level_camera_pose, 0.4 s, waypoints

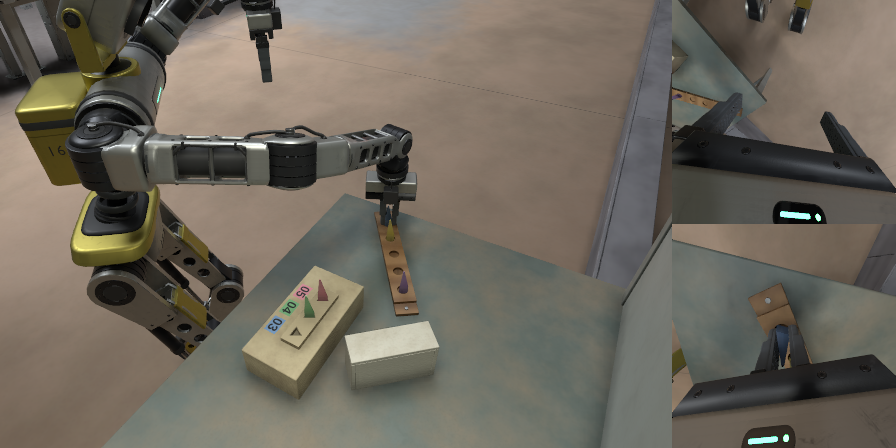R 109 697 823, 0 100 0, 100 0 -10, 15. L -165 384 982, 0 100 0, -19 0 98, 110. Base. Camera 728, -1 65 76, 100 2 0
R527674456500600500600500490015 L459596495500600500481500598110 B500500500

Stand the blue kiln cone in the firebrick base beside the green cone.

R527671456500600500600500490007
